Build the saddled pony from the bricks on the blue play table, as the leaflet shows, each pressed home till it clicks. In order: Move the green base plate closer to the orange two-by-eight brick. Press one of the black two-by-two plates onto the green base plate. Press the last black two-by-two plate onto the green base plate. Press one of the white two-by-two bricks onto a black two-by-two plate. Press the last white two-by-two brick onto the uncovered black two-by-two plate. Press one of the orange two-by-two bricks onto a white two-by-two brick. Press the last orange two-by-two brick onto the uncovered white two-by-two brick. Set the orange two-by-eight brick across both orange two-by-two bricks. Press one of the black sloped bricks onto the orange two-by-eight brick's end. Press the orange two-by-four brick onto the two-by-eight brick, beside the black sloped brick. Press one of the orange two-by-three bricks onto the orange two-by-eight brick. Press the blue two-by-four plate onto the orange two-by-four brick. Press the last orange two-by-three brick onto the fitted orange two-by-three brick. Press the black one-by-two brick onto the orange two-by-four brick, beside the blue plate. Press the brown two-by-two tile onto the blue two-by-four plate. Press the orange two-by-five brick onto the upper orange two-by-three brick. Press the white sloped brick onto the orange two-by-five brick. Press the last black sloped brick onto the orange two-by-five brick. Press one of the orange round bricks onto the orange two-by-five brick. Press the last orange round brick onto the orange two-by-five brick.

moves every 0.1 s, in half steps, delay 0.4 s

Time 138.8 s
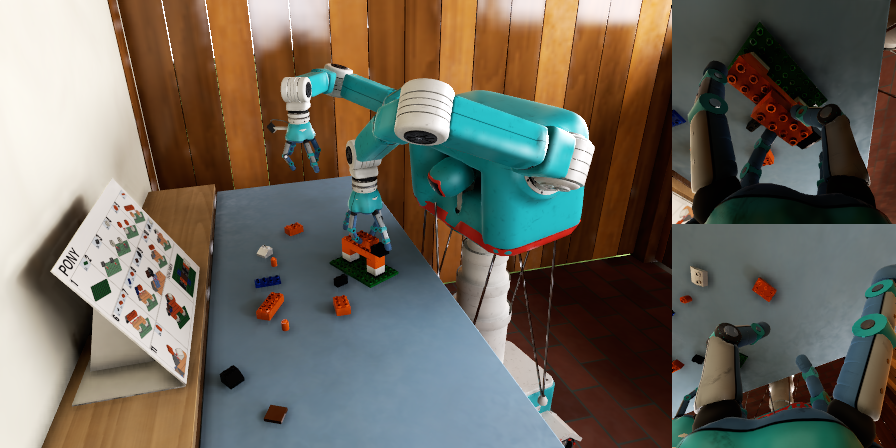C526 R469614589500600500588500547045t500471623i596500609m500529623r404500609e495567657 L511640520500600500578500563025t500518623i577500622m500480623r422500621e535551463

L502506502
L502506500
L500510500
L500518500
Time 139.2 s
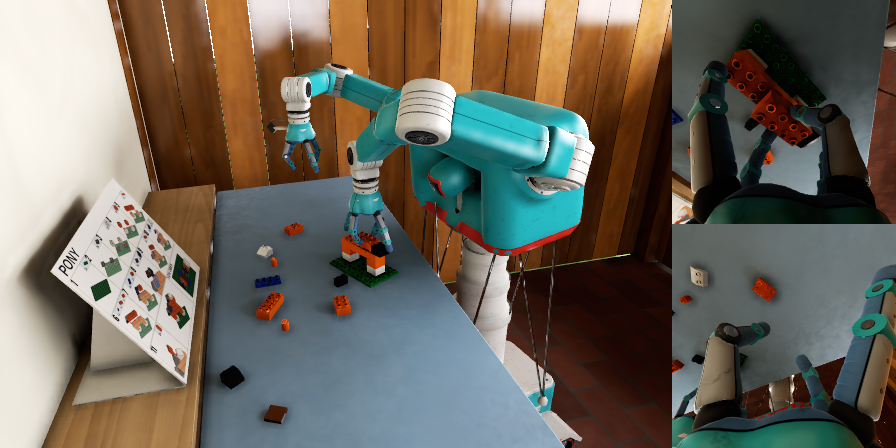C526 R469614589500600500588500547045t500471623i596500609m500529623r404500609e495567657 L511641520500600500578500563025t500518623i577500622m500480623r422500621e536551462

L500520500
L502520500
L500518500
hold
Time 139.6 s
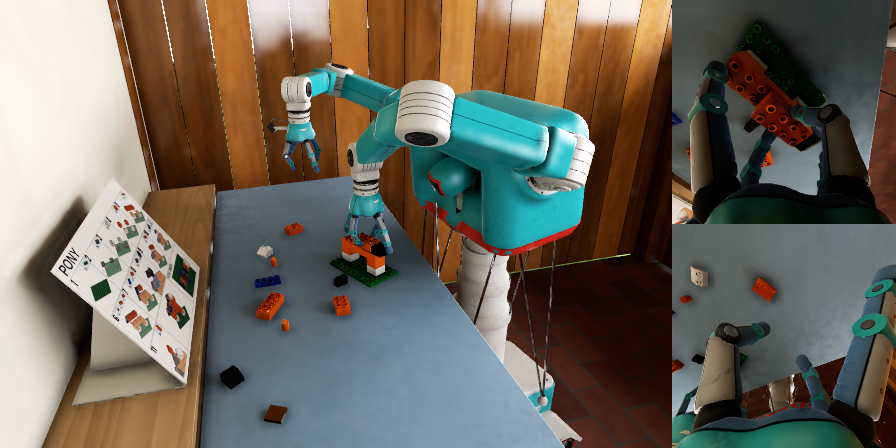C526 R469614589500600500588500547045t500471623i596500609m500529623r404500609e495567657 L511642520500600500578500563025t500518623i577500622m500480622r422500621e535551462

hold
hold
hold
L500510500t500488494m500519491
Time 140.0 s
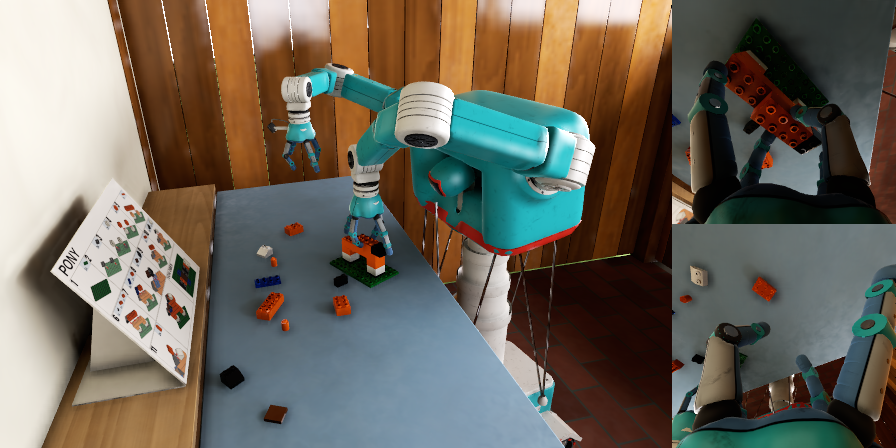C526 R469614589500600500588500547045t500471623i596500609m500529623r404500609e495567657 L511643520499600500577500563025t500518622i577500622m500480622r422500621e535552462

L500506500t500501500m500501500
L500502500t500501500m500499500
L502498500t500502500m500498500
L502496500t500503500m500497500
Lt500508500i506500497m500493500r495500497
Lt500508500i512500493m500493500r489500494
Li514500491m500495500r489500493
Li512500491r490500493
